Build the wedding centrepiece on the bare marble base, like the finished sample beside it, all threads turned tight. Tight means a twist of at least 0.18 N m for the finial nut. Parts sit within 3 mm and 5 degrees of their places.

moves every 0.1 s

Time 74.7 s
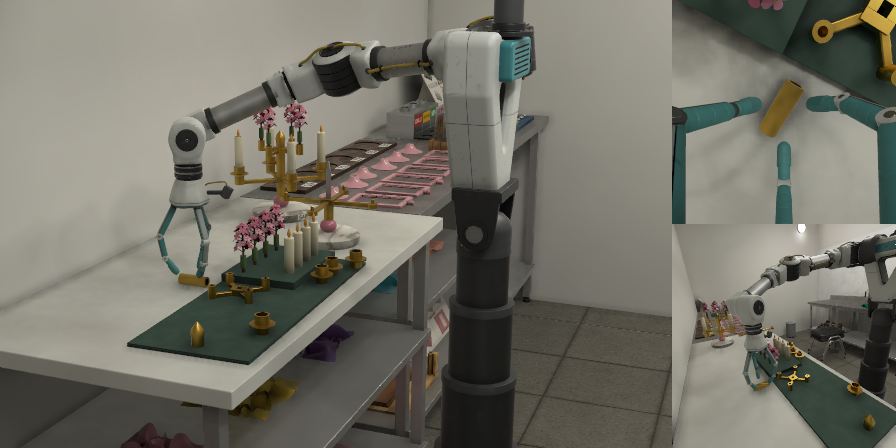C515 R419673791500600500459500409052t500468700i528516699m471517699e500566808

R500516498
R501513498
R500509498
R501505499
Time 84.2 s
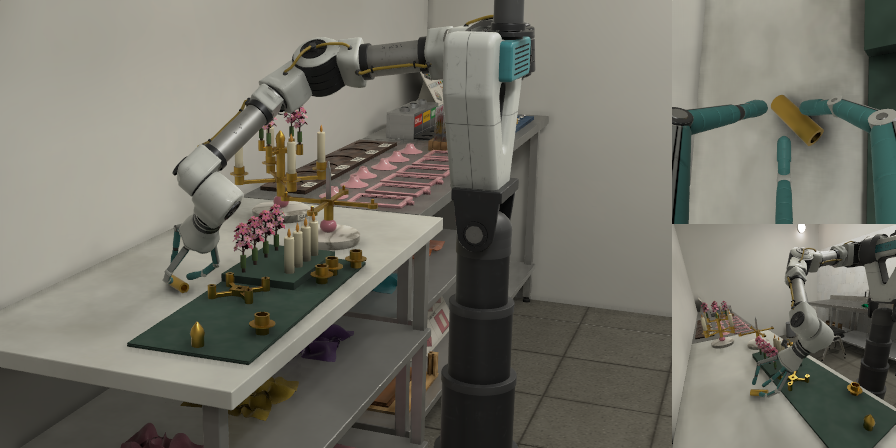C515 R413673784461571559539571441038t500474699i522513699m478513699e490562787

R500510499
R500510499
R501508499
R501506499
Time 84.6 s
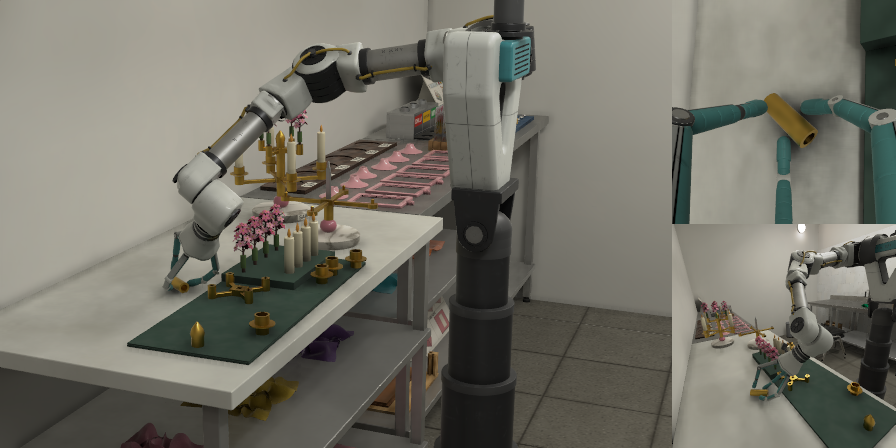C515 R413677784461571559539571441040t500474700i523513699m477513700e491565786

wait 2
Rm500501500
hold
Ri500501500
hold
Rt500506500i496498500m505498500
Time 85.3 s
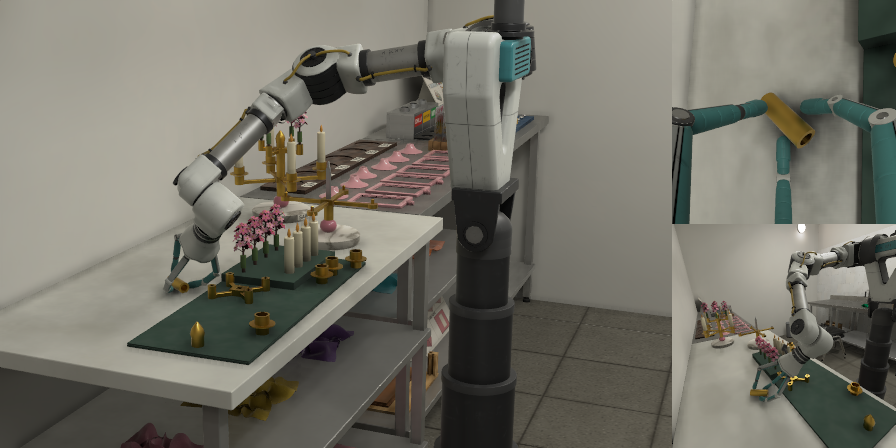C515 R413678784461571559539571441039t500474700i523512699m477512700e491566786

hold
Rt500506499i496498500m505498500
Rt500506500i496498500m505498500
Rt500505500i496498500m504497500
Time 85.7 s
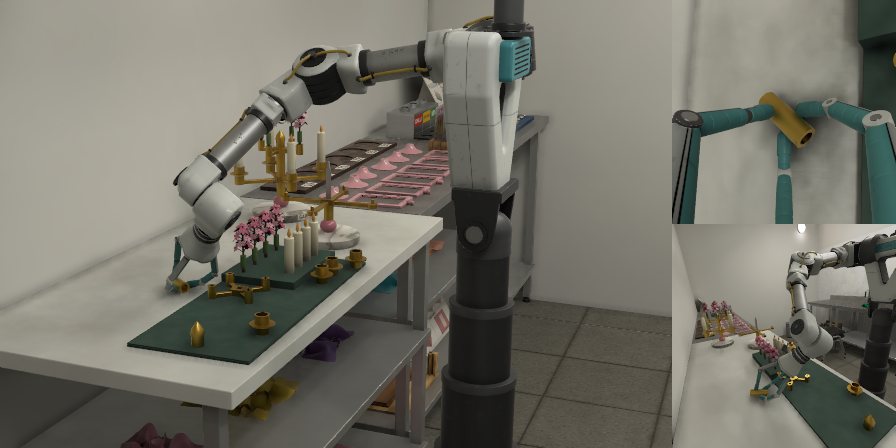C515 R413678784461571559539571441024t500483700i517510699m484510700e491566786

Rt500501500i496498500m505497500
Rt500503499i497498499m504498499
Rt500508497i492496497m509496496
Rt500511496i486493495m513493494
Rt500510497i485493495m514493495
Rm514494495
Rt500507498
Ri485493494m515495495
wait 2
R501491498
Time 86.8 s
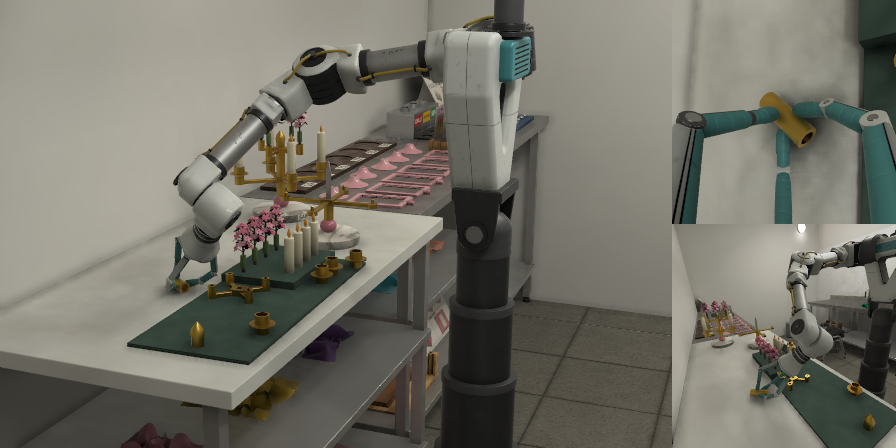C515 R413677784461571559539571441018t500487698i516508699m486507699e491566786

R501483498i485495495m515496495
R500474499
R500471500t500503499i484496494m516496494
R501472500i484496495
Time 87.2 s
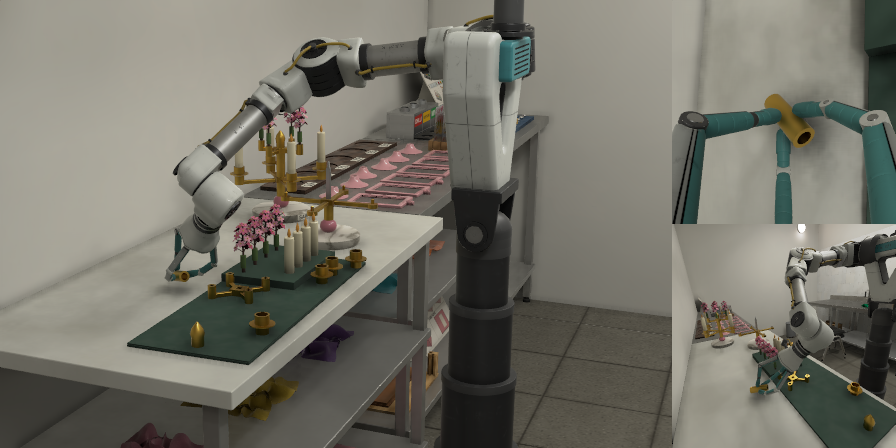C515 R413672784461571559539571441016t500490697i516507699m486507699e491561788

R501476499i484497495m516497495
R501484498t500502500
hold
Ri484497495m516497495
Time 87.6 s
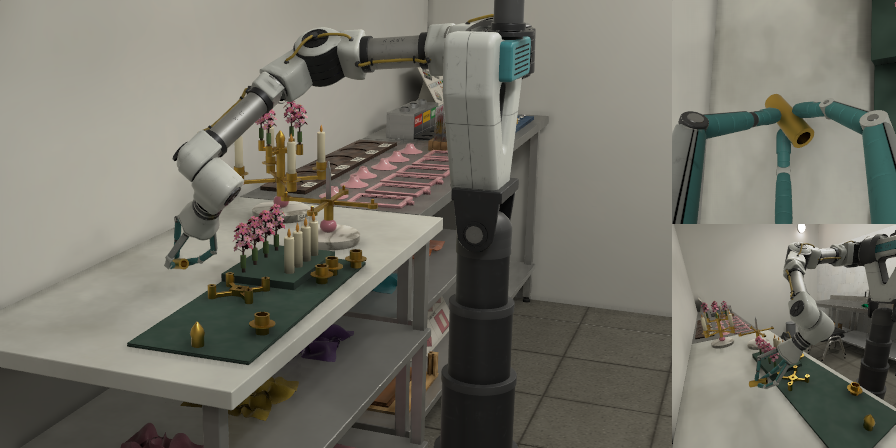C515 R413665784461571559539571441016t500490698i516508699m486508699e491557790

hold
Rt500501500
Ri484498495m516498495
R501492500500499498500
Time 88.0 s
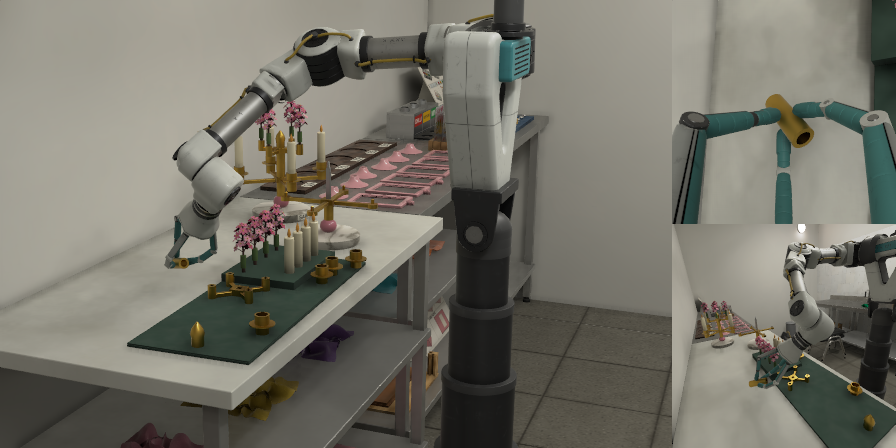C515 R413665784461571559539571441016t500490698i516508699m486508699e491557790

R502482502500498496500m517498495
R506470507499497492500
R512463515499496489500i483498495
R518461522498494486500
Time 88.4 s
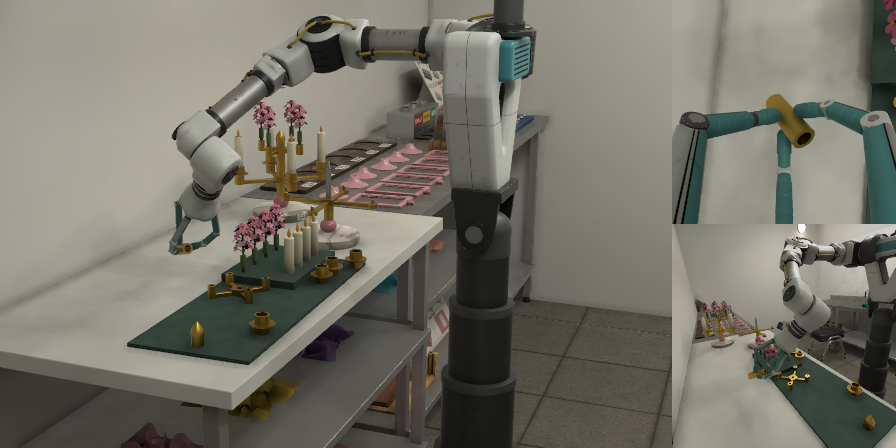C515 R415656788466575557547566442017t500490698i516509699m486508699e492551795

R522465527497492483500
R525469531496491481500t500499500
R527472534495491479500e524476536
R530474539495490479500e528478538
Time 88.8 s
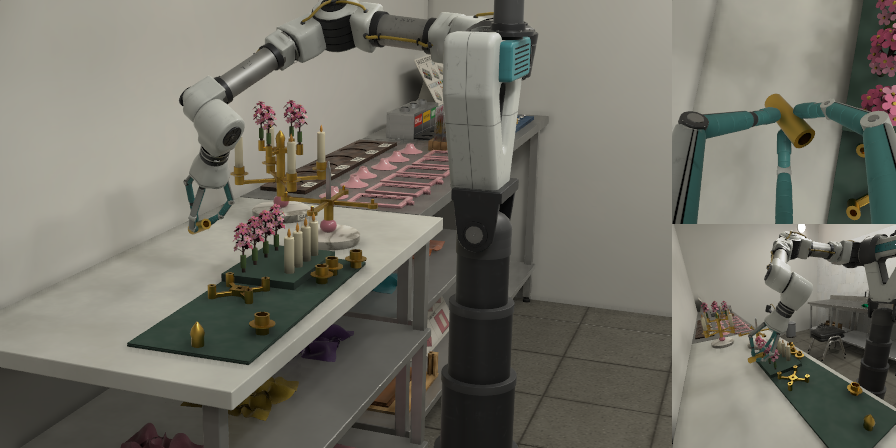C515 R424647798478583551566551445017t500489698i515509699m486508699e500541808

R534475543495490479500t500501500e532482540
R537476546494490480500e536486542
R539476548493490480500
R540477549493489480500
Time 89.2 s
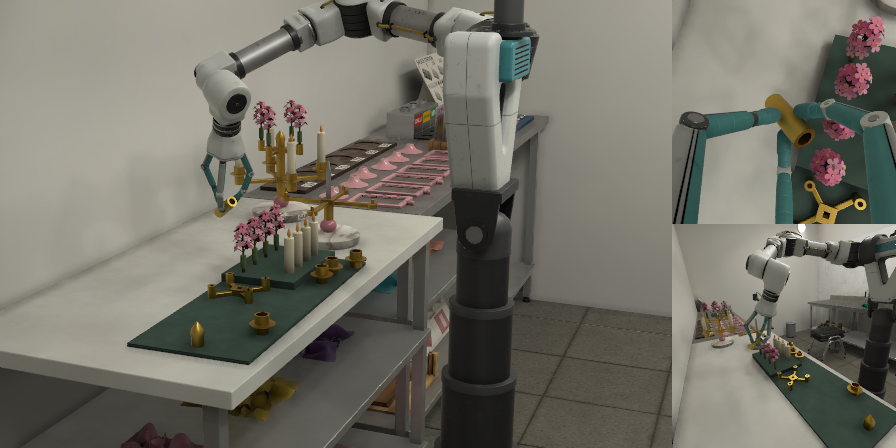C515 R437640814492590543582530451017t500489698i515509699m486508699e511535821

R540477549493488481500
R540477550492488481500
R539476550492489481500
R540477550491489481500m517497494
